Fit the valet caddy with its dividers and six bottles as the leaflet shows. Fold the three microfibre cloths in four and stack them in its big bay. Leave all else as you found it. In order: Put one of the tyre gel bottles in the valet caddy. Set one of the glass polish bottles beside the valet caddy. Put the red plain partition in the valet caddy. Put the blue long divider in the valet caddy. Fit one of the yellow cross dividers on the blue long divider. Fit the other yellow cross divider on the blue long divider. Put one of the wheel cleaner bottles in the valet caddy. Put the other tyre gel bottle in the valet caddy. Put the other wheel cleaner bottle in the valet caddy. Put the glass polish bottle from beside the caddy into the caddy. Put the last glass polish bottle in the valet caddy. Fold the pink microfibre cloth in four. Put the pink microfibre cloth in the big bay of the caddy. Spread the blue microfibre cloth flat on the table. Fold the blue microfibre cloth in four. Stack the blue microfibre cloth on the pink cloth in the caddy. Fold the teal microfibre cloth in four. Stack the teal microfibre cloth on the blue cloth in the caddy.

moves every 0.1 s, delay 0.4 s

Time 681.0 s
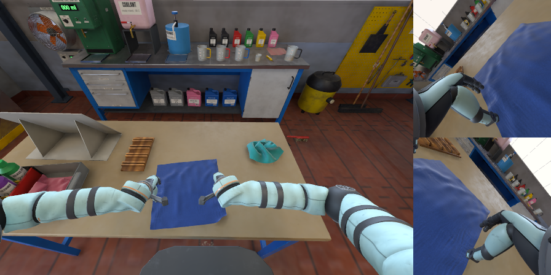C546 R507650324500600499493501600054t513508605i517575607m504573605e583602289 L447651320500600499510499401054t513490605i517423607m504425605e381587275 E500545

R501496506t500501500i500498500m500497500e500494506 L500496502501499500500t500488499i500504500m500504499
R501497504t500499500i500495500 L500496502t500499500m500503500e501496504
Lt500499500i501504500m500503500e501496504
R500498500 Lt500497499
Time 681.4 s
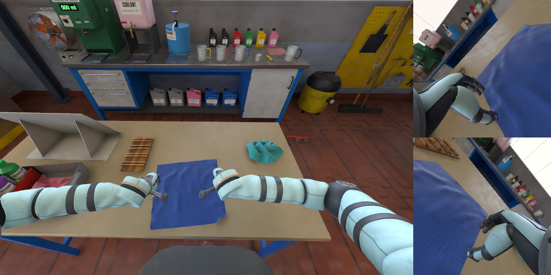C546 R507649328500600500492500600046t513512605i517572605m504569605e583600291 L446649323500600499510499401048t513490605i517429605m504431605e380585276 E500545

R500499499500499500500 Lt501483497i500511499m500505499
Lt500501500i500502500m500501500
hold
Lm500498501
